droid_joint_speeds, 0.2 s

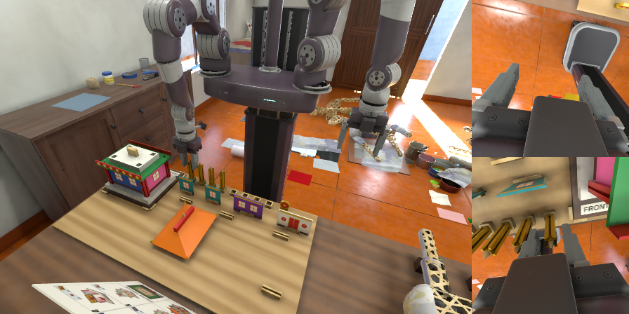R joints -1 38 49 105 1 -12 1, 295 -184 828, 0 0 -100, -1 -100 0, 37. L joints 61 -2 49 124 1 8 -62, 165 375 983, 1 1 -100, 0 -100 -1, 94. Torso joints 804. Base. Camera 893 280 1384, -75 -33 -58, -41 91 1

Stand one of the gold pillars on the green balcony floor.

[0.00, -0.02, 0.02, 0.02, 0.02, -0.07, -0.07, 1.00, 0.00, 0.00, 0.00, 0.00, 0.00, 0.00, 0.00, 0.00, 0.000, 0.000, 0.000, 0.00]
